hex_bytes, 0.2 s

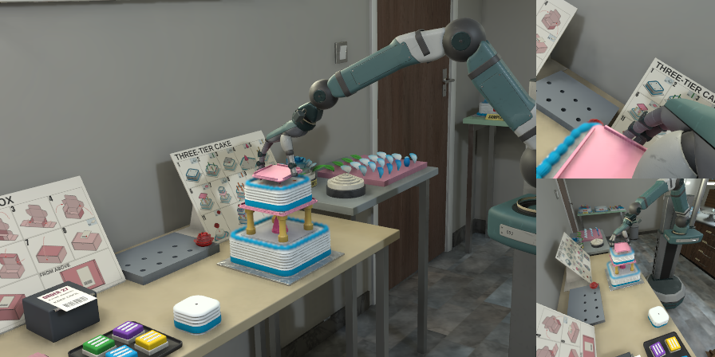R 1 398 1627, -16 97 -17, -77 -2 64, 96, tips 15 -15 122, 21 97 126, 4 98 125. Base. Camera 1413, -1 25 97, 100 5 0

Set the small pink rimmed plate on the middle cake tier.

7F880B8517EF8037F8256800800800800800800800800800800800800
